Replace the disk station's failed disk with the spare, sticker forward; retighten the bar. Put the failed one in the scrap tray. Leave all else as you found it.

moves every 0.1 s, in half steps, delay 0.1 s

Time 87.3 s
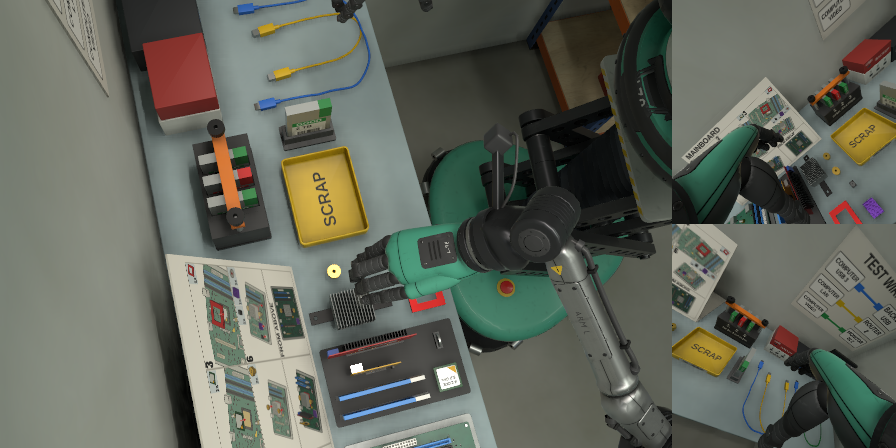C575 R528690379500600500401500486096t515488623i521606624m504606625r487607622l472604602e574676458 L534695291500600499599500514096t515512623i521394624m504394625r488393622l472396602e607682235

hold
B501505500
B505518500
B509534500
B511543500
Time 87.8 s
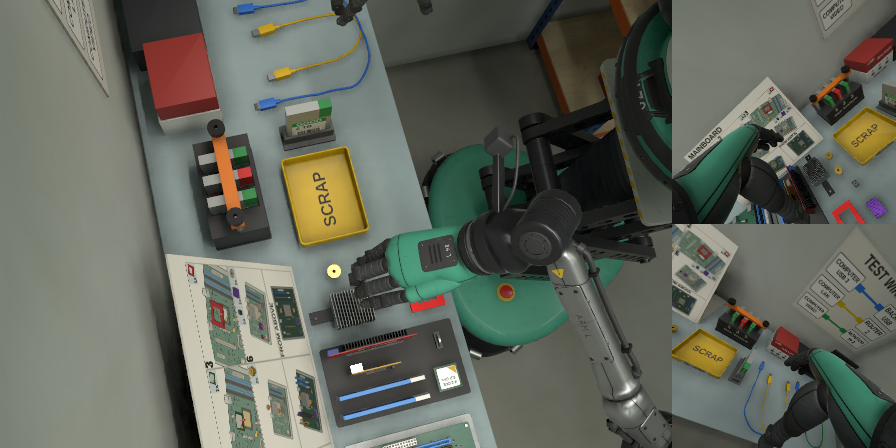C575 R527690374500600499401499486096t515488623i521606624m504606625r487607622l472604602e574676451 L534694286500600498599500514096t515512623i521394624m504394625r488393622l472396602e606682228

B511544500
B509536500
B505521500
hold
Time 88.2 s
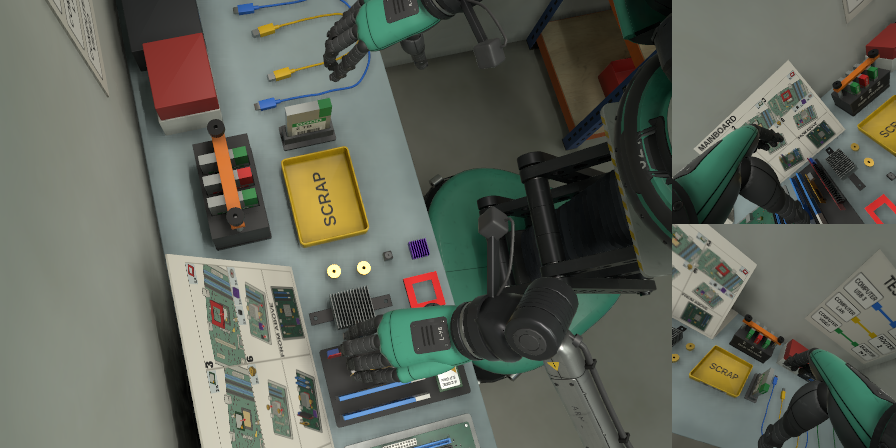C575 R525690355500600501401500486096t515488623i521606624m504606625r487607622l472604602e572676436 L532695267500600500599500514096t515512623i521394624m504394625r487393622l472396602e605682213

R502500517
hold
hold
hold
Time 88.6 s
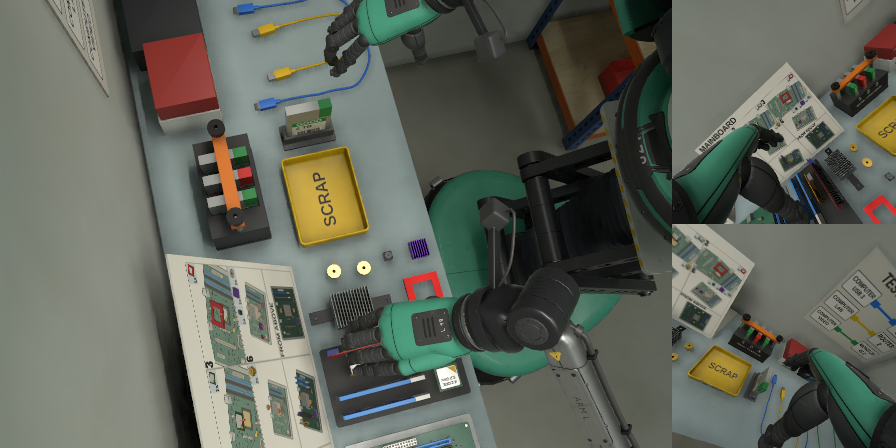C575 R526690358500600500401500486096t515488623i521606624m504606625r487607622l472604602e572676437 L532695270500600499599500514096t515512623i521394624m504394625r488393622l472396602e605682213

hold
hold
hold
L501498501
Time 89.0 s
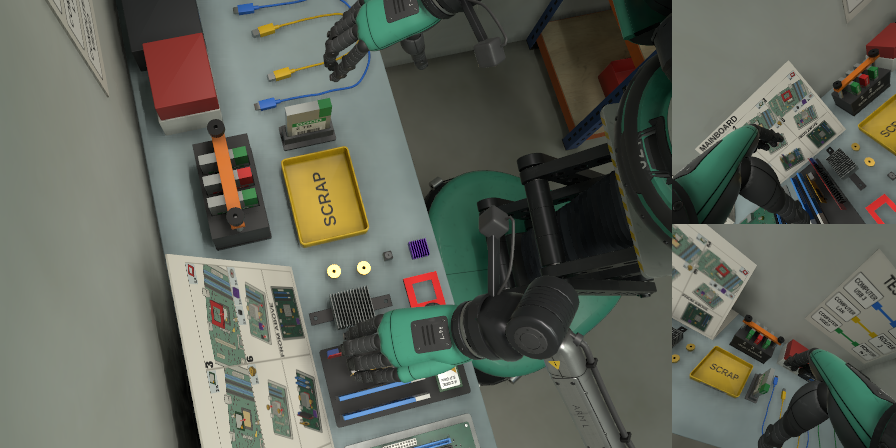C575 R526690358500600500401500486096t515488623i521606624m504606625r487607622l472604602e572676436 L532695269500600499599500514096t515512623i521394624m504394625r488393622l472396602e605682213

hold
L500500497
Ri499500500m500490500r500497501
Ri497500500m500466493r500476499l501488505
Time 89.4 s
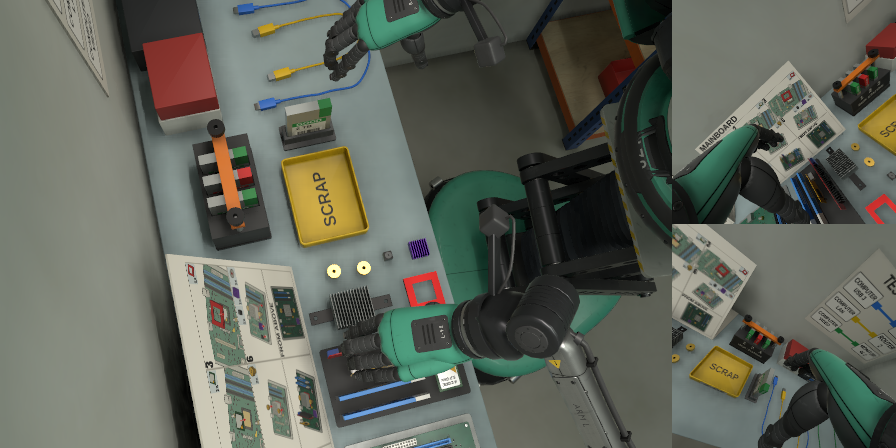C575 R526690357500600500401500486096t515488623i521606624m504603625r487606622l472604602e572676436 L532695269500600499599500514096t515512623i521394624m504394625r488393622l472396602e605682213

Ri495500500m501446471r501442481l504457504
Ri495500500m502453457r502442455l507438480
Rm501476463r502466452l505453456
Rm501493482r501491470l502481458
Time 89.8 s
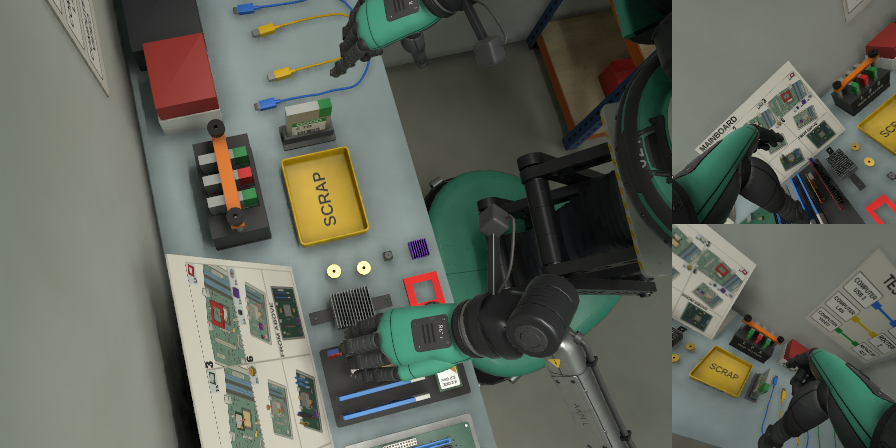C575 R526690357500600500401500486073t515488623i516605624m505547589r489542588l478546594e572676436 L532695269500600499599500514096t515512623i521394624m504394625r488393622l472396602e605682213

Rm501498493l500499480
Rm500500495l500501493
Rm500500496r501500498
Rr501500498l501500498
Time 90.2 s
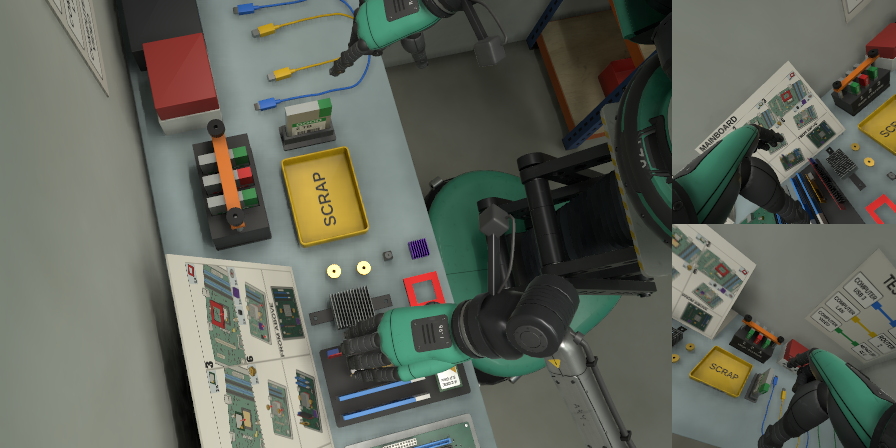C575 R526690357500600500401500486072t515488623i515605624m506544575r490539569l478539561e572676436 L532695269500600499599500514096t515512623i521394624m504394625r488393622l472396602e605682213

Rr500501496
Rr500501497
hold
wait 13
R480508496t500503501i500492502
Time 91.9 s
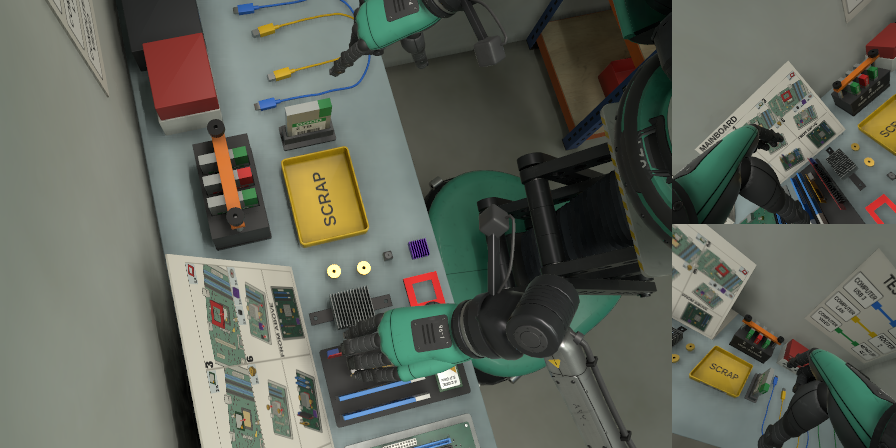C575 R526690357500600500401500486072t515488623i515605624m506543574r490540566l479539560e572676436 L532695269500600499599500514096t515512623i521394624m504394625r488393622l472396602e605682213

R456516494500498500500t500508502i500486502
R431526487500496500500t500511501i500484501
R416534485500496500500t500512500i500489500
R406538483500496500500t500510500i500490500
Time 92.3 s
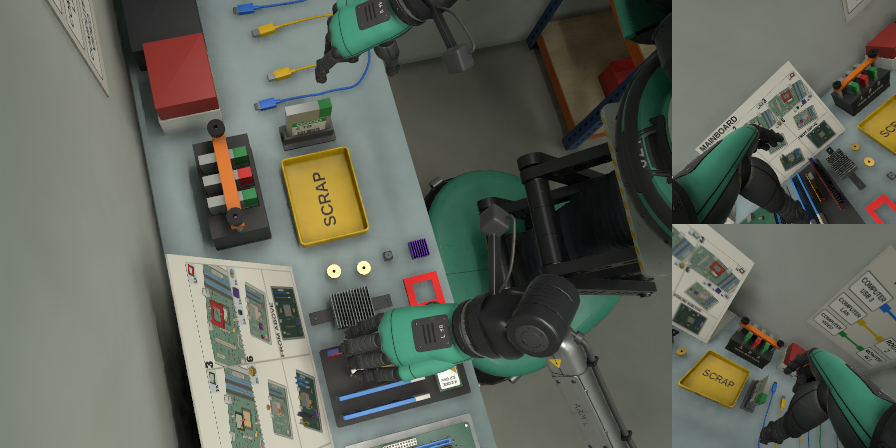C575 R513695355500600500401500484051t515500625i515588625m506543574r490540566l479539560e568678432 L532695269500600499599500514096t515512623i521394624m504394625r488393622l472396602e605682213

R404538485499494501500t500511500i500488500
R403536483500494503500t500512500i500489500
R403538483500496503500t500510500i500495500e473506459
R403538483500496503500t500510500i500495500
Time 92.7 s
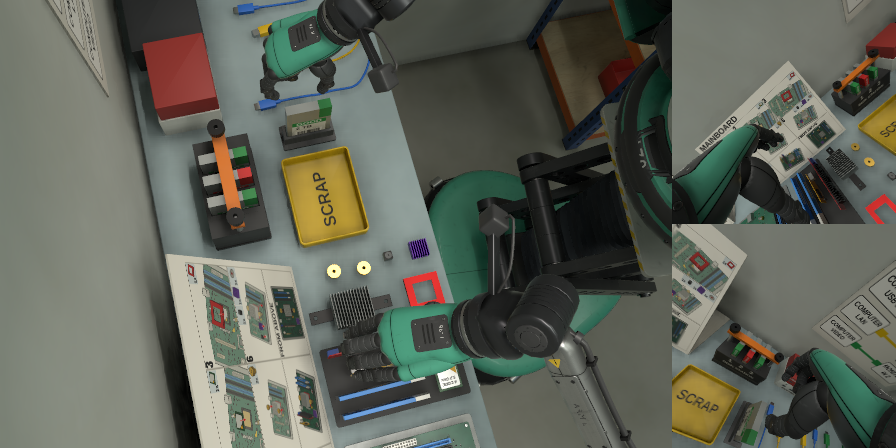C575 R493703352501600500402501480031t515513625i515576626m506543574r490540566l479539560e563681424 L532695269500600499599500514096t515512623i521394624m504394625r488393622l472396602e605682213

R403536483500496503500t500498500i500498500
R407536485499496501500t501510498i502484497m500500499r500500499l500501498
R414534487499496501500t500502500i500498500m500501500r499500500l500501500
R433526489500496503500t499504500m500500501
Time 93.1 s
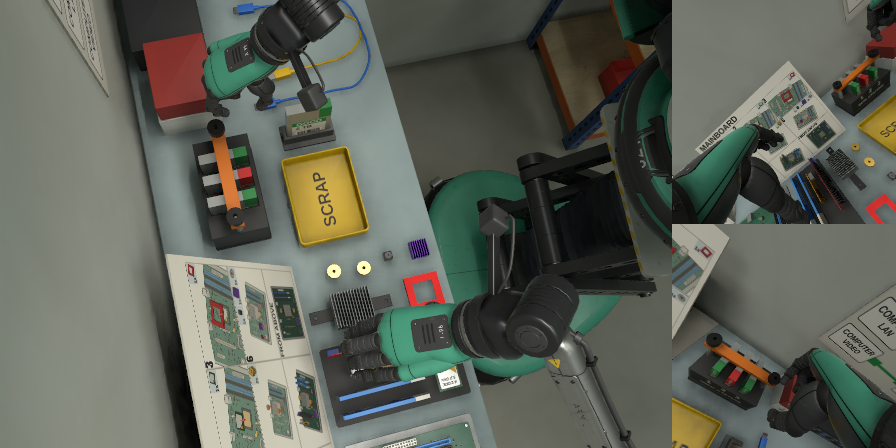C575 R474710349502600500403502477019t516521624i516566624m506543574r490540565l479539559e557682412 L532695269500600499599500514096t515512623i521394624m504394625r488393622l472396602e605682213

R454518491t499501501m500500501r500500501
R478508496t500502500
Rt500501500
R500498500
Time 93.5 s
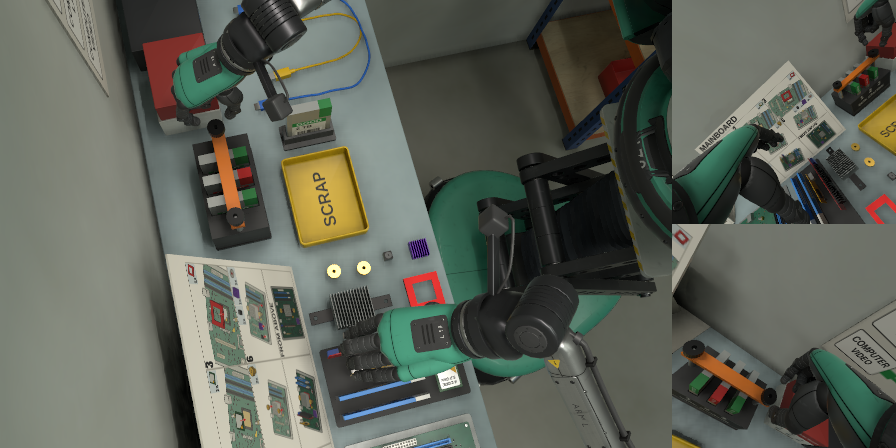C575 R468713348501600500403501476021t515522625i515571626m506543575r490540566l479539560e555682407 L532695269500600499599500514096t515512623i521394624m504394625r488393622l472396602e605682213

hold
hold
R502510496
R505520493
R505524493500498500500
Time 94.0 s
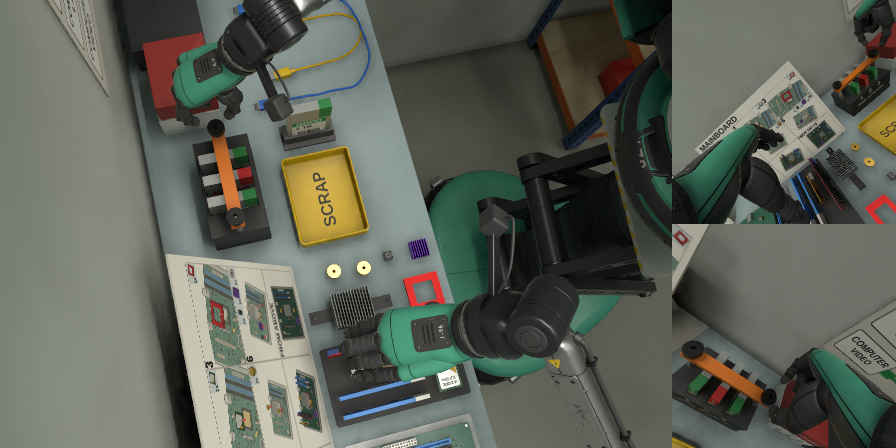C575 R468714347500600500403500476021t515522625i515571626m506543575r490540566l479539560e555683407 L532695269500600499599500514096t515512623i521394624m504394625r488393622l472396602e605682213

R503522497
R500522500
R500520500
R500512500
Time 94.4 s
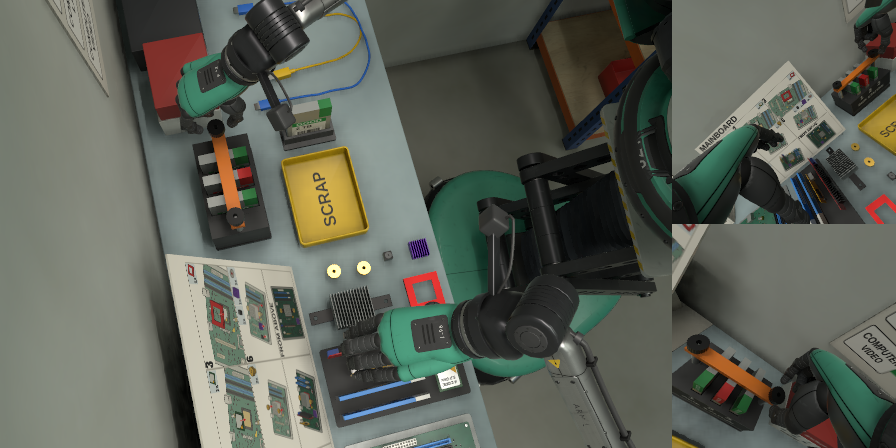C575 R468719347500600500403500476021t515522625i515571626m506543575r490540566l479539560e556685407 L532695269500600499599500514096t515512623i521394624m504394625r488393622l472396602e605682213

hold
R501500501
hold
R500500503t500501500i500499500
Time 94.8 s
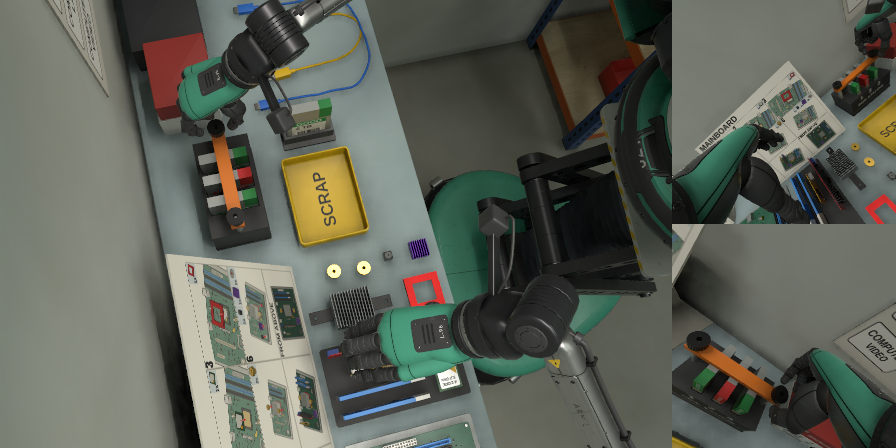C575 R468720347500600500403500476021t515522625i515571626m506543575r490540566l479539560e556686407 L532695269500600499599500514096t515512623i521394624m504394625r488393622l472396602e605682213

R495498521t500506499i500494499m500500499r500500499l500500499
R493498539t500502500i500499500m500500499
R511496539m500501500e513496534
R530496518m500500501e515498537
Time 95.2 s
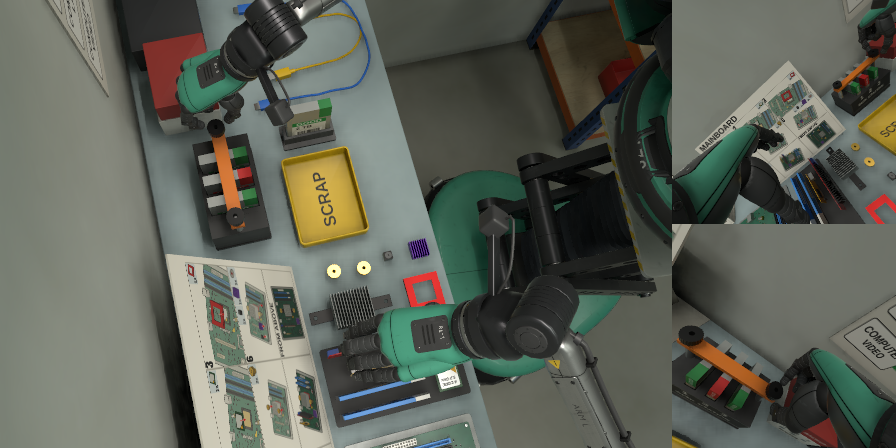C575 R468720352500600500403500476016t515525624i515569625m506543574r490540566l478540559e557686411 L532695269500600499599500514096t515512623i521394624m504394625r488393622l472396602e605682213

R527498486r500500501l501500501
R513504458
R514504444
R517504438i501496500
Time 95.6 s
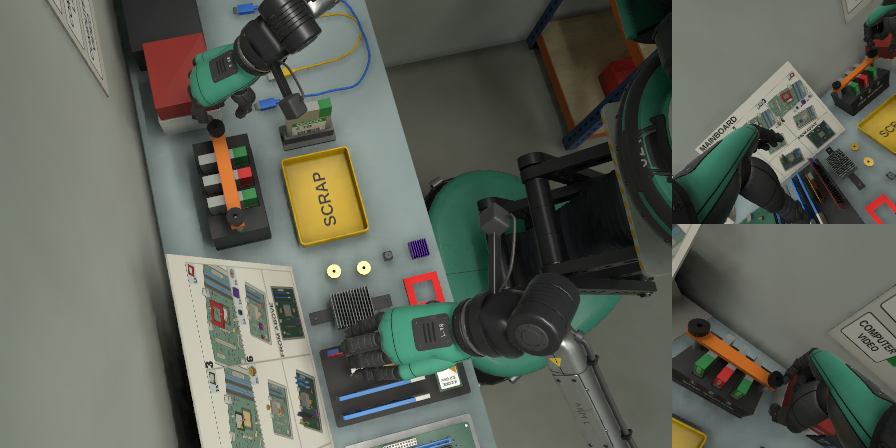C575 R471720349500600500403500477020t515524624i514576626m506543575r490540566l479539560e557686411 L532695270500600499599500514096t515512623i521394624m504394625r488393622l472396602e605682213

R485500448i502490499
R445492469
R449494506i500499500
R476502541
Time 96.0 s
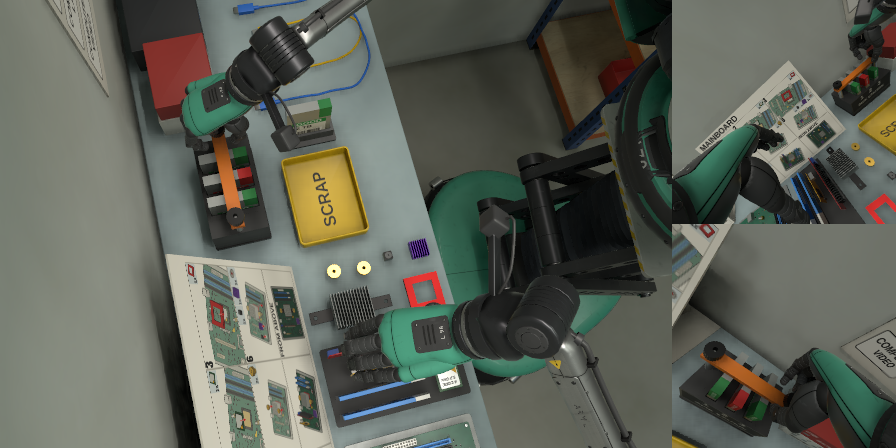C575 R466719340500600500403501476017t515524625i515569625m506543575r490540567l479539560e554684401 L532695269500600499599500514096t515512623i521394624m504394625r488393622l472396602e605682213

R485504560
R485504563
R516500556e516500553
R549498536t489510499
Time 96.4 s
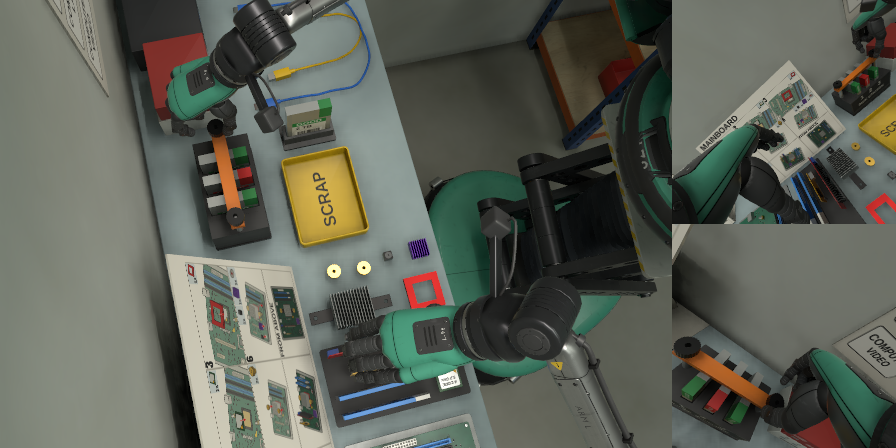C575 R464720350500600500403500476024t519518625i515570626m506543575r490540567l479539560e556685408 L532695269500600500599500514096t515512623i521394624m504394625r488393622l472396602e605682213

R550498495t497504499
R526500460t500501500
R517502441
R517504438t501499500
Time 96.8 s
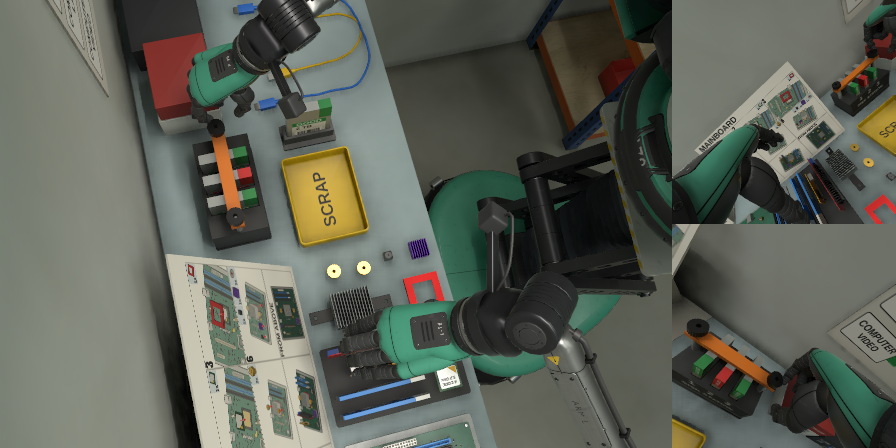C575 R471720350499600500403500477020t514524624i514575626m506543575r490540567l479539560e557686411 L532695270500600499599500514096t515512623i521394624m504394625r488393622l472396602e605682213

R485500448i502491499
R446494471i501493499
R449494506i500499499
R476500541
